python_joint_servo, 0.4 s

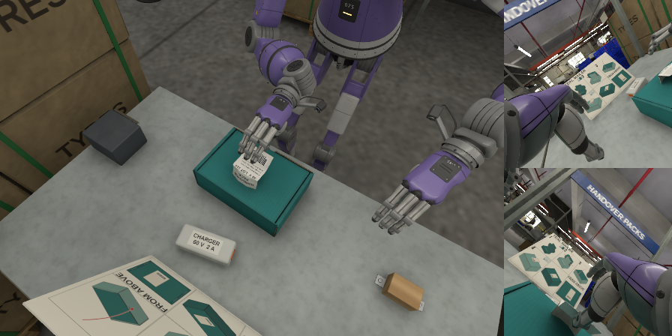R joints 35 8 -48 109 -51 -57 54, 531 20 175, 74 -5 -68, 68 12 73, 77, tips 15 1 124, 21 92 126, 4 92 125, -12 92 122. L joints 26 75 -16 117 48 -31 28, 509 312 204, 36 -10 -93, -89 25 -38, 76, tips 15 -1 124, 21 -92 125, 4 -92 126, -12 -93 122. Torso joints 468. Base. Camera 836 194 702, -43 -27 -86, -55 83 2
right.servo_j([0.607, 0.143, -0.845, 1.894, -0.898, -0.993, 0.938])
right.gripper.move(0.077)
right.move_thumb(0.015, 0.001, 0.124)
right.move_index(0.021, 0.092, 0.126)
right.move_middle(0.004, 0.092, 0.125)
right.move_ring(-0.012, 0.092, 0.122)
left.servo_j([0.455, 1.308, -0.280, 2.036, 0.834, -0.538, 0.488])
left.gripper.move(0.076)
left.move_thumb(0.015, -0.001, 0.124)
left.move_index(0.021, -0.092, 0.125)
left.move_middle(0.004, -0.092, 0.126)
left.move_ring(-0.012, -0.093, 0.122)
torso.move(0.468)
base.move(0.000, 0.000, 0.000)

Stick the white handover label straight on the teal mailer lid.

right.servo_j([0.635, 0.122, -0.820, 1.912, -0.712, -1.088, 0.810])
right.move_thumb(0.015, 0.000, 0.124)
right.move_index(0.021, 0.092, 0.125)
right.move_ring(-0.012, 0.093, 0.122)
left.gripper.move(0.077)
left.move_middle(0.004, -0.093, 0.126)
